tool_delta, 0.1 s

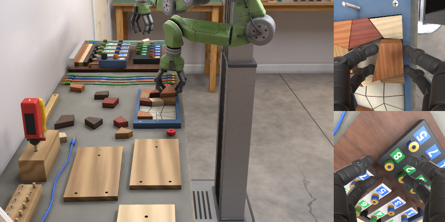R -131 551 2340, 0 100 0, 76 0 -65, 45, tips 19 -31 147, 18 30 147, -18 30 147, -18 -30 146. L 9 623 1653, -9 99 9, 99 10 -11, 34, tips 19 26 146, 18 -24 146, -18 -31 147, -18 30 147. Base. Camera 679, 0 40 92, 100 0 0

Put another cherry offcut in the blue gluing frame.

R500500500500500500499t500499500i500501500m500500500r500501500 L502499504495496500497t500499500i500502500m500509498r500492498 B500500500
